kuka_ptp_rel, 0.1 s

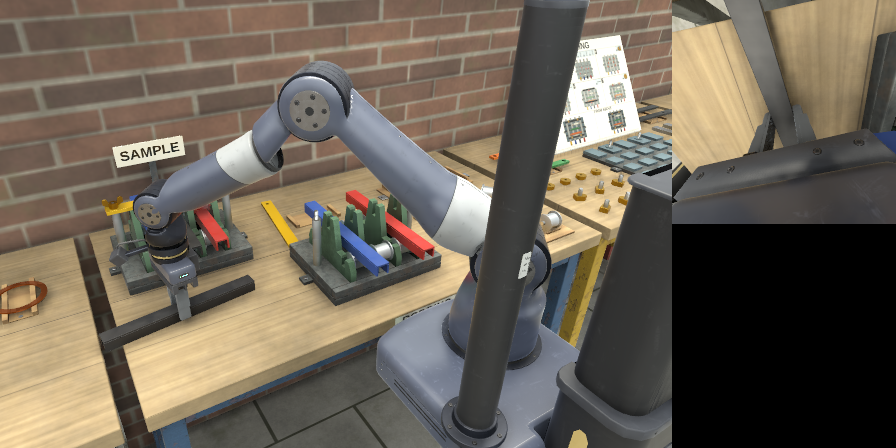R joints -49 58 61 0 61 132, 436 433 14, 0 0 -100, 99 13 0, 28. Torso joints 484. Base. Camera -374 558 633, 75 -44 -50, -50 -86 0

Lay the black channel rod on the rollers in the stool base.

PTP_REL {A1 0.08, A2 -1.28, A3 0.15, A4 0.01, A5 1.09, A6 -1.08}
GRIP(0.0)
